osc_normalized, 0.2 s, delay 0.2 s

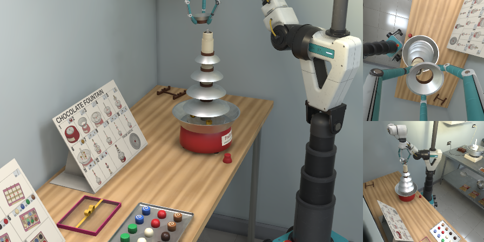R 345 -350 520, 1 0 -100, 30 -95 0, 42, tips 0 -25 198, 25 14 199, -24 14 199. Base. Camera 1681 1311 1078, -54 -73 -42, -80 60 0

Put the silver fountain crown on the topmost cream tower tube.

[0.000, 0.002, -0.003, 0.000, 0.000, 0.000, 0.69, 0.000, 0.000, 0.000, -0.006, 0.002, -0.005, 0.000, 0.000, 0.000, 0.000, 0.000, 0.000]
